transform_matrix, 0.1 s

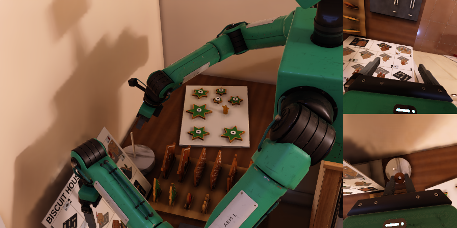R 646 -123 201, 42 1 -91, 1 -100 -1, 27. L 584 326 271, 0 0 -100, 0 100 0, 110. Base. Camera 60 1071 1329, 28 -72 -64, -95 -32 -6
right matrix: 0.906 0.007 0.424 0.646 0.003 -1.000 0.010 -0.123 0.424 -0.008 -0.905 0.201; gripper: 0.027
left matrix: -1.000 0.000 -0.002 0.584 0.000 1.000 0.000 0.326 0.002 0.000 -1.000 0.271; gripper: 0.110
base: 0.000 0.000 0.000

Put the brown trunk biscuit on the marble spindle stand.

right matrix: 0.906 0.006 0.423 0.649 0.003 -1.000 0.009 -0.115 0.423 -0.007 -0.906 0.194; gripper: 0.021
